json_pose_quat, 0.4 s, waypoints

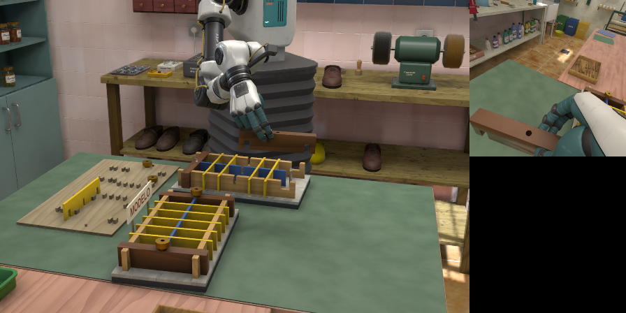R 588 -299 214, 23 37 -90, 86 -51 1, 18, tips 15 29 124, 24 62 125, 6 62 125, -9 38 59, -21 39 54. Base. Camera 1788 -937 640, -86 39 -34, 42 91 0
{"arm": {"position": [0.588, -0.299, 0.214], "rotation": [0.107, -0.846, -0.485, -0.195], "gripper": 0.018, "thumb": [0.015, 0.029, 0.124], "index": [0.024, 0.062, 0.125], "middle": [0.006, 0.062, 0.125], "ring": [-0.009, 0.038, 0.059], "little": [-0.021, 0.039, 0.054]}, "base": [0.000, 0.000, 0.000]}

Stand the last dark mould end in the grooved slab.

{"arm": {"position": [0.561, -0.264, 0.219], "rotation": [0.152, -0.710, -0.667, -0.166], "gripper": 0.003, "thumb": [0.018, 0.053, 0.115], "index": [0.021, 0.048, 0.121], "middle": [0.006, 0.052, 0.121]}}
